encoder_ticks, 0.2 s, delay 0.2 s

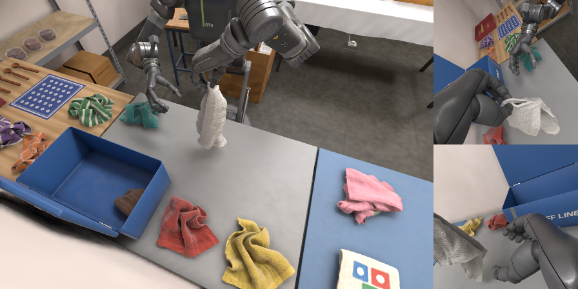R joints 30 34 -26 126 33 -58 87, 499 -76 982, 27 84 -48, 96 -29 3, 59, tips 15 10 124, 21 84 126, 4 84 125, -12 85 122, -27 87 109. L joints 95 19 -48 59 97 -102 -44, 549 89 1134, 0 0 -100, 1 100 0, 2, tips 15 -43 122, 20 -60 125, 3 -59 125, -12 -55 122, -27 -58 109. Torso joints 260. Base. Camera 978 214 1514, -53 -13 -84, -24 97 0
2388,2438,1749,3479,2421,1384,3042,59,15,10,124,21,84,126,4,84,125,-12,85,122,-27,87,109,3131,2259,1505,2719,3154,884,1547,2,15,-43,122,20,-60,125,3,-59,125,-12,-55,122,-27,-58,109,260,0,0,2048

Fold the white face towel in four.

2365,2396,1758,3492,2356,1368,3094,59,15,10,124,21,84,126,4,84,126,-12,85,122,-28,87,109,3161,2248,1509,2679,3154,864,1535,0,17,-54,117,20,-51,122,4,-56,123,-12,-55,122,-27,-58,109,260,0,0,2048
